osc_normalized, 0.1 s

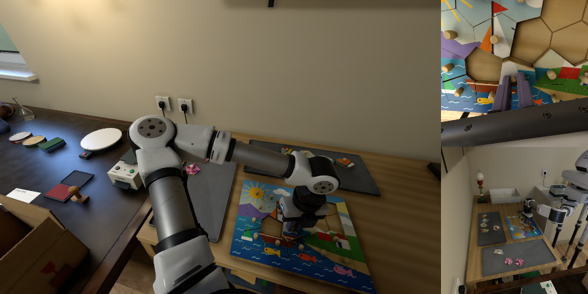R 551 -150 50, 0 0 -100, 25 -97 0, 11. Base. Camera 254 15 561, 77 14 -62, 18 -98 0

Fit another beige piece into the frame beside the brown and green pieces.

[0.003, 0.000, -0.016, 0.000, 0.000, 0.000, 1.00, 0.000, 0.000, 0.000]
